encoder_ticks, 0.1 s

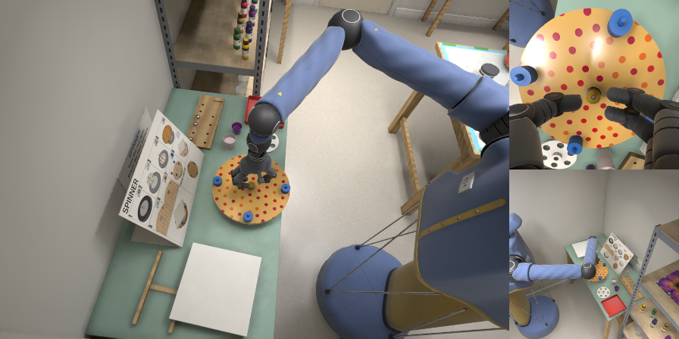R joints 96 19 -101 98 -79 4 138, 750 22 119, 1 2 -100, 85 52 2, 32, tips 0 -28 159, 15 26 160, -15 26 160. Torso joints 696. Base. Camera 599 549 1114, 14 -50 -85, -93 -37 6
3139,2265,899,3166,1147,2088,3613,32,0,-28,159,15,26,160,-15,26,160,696,0,0,2048

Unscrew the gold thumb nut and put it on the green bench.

3211,2247,785,3165,1235,2148,3689,32,0,-28,158,15,26,160,-15,26,160,698,0,0,2048
